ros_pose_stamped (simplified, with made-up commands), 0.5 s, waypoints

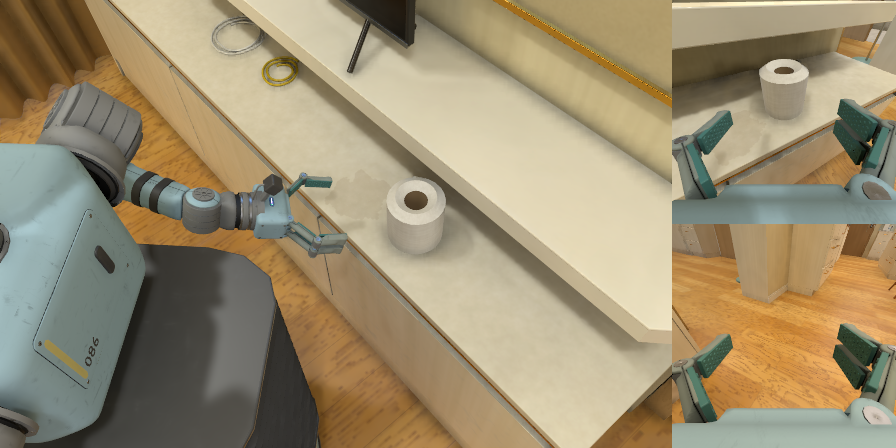R 301 -307 45, 90 -33 -29, -32 -94 7, 120. L 298 336 110, 91 26 -33, 28 -96 0, 120. Camera 435 -254 978, -13 54 -83, 99 11 -8
right_pose: {position: {x: 0.3008, y: -0.3071, z: 0.0447}, orientation: {x: 0.796, y: -0.112, z: 0.583, w: 0.124}}
right_gripper: {position: 0.1200}
left_pose: {position: {x: 0.2983, y: 0.3364, z: 0.1105}, orientation: {x: -0.807, y: -0.116, z: -0.574, w: 0.081}}
left_gripper: {position: 0.1200}

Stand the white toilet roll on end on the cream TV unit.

right_pose: {position: {x: 0.3008, y: -0.3071, z: 0.0445}, orientation: {x: 0.796, y: -0.112, z: 0.582, w: 0.123}}
left_pose: {position: {x: 0.2967, y: 0.3364, z: 0.1108}, orientation: {x: -0.805, y: -0.117, z: -0.576, w: 0.083}}
